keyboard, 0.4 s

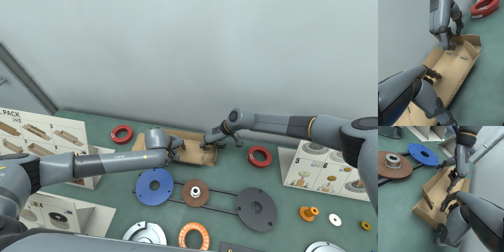R 115 681 404, 15 99 -1, -98 15 14, 17, tips 17 25 104, 26 73 109, 6 44 75, -13 40 67. L -62 694 376, -8 99 -14, -52 -16 -84, 71, tips 17 13 122, 29 -106 123, 6 -44 75, -13 -40 67. Base. Head 6 52. Camera 718, 0 79 62, 100 0 0

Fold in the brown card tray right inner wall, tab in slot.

R> z3 thumb 0 -5 4 L> z2 index 0 -1 0
